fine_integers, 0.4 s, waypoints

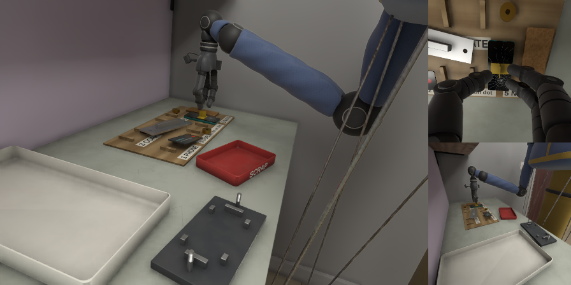R 636 -254 72, 0 0 -100, 20 -98 0, 24, tips 0 -24 176, 15 23 178, -15 23 178. Base. Camera 121 544 318, 45 -80 -39, -84 -53 11
63559,-25403,7150,-31238,-3151,-59,2429,0,-2421,17629,1517,2252,17801,-1517,2266,17799,0,0,0

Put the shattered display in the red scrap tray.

63542,-25407,4975,-31235,-3149,-67,0,0,-1324,17304,1517,1289,17543,-1517,1302,17541,-3,-2,-1
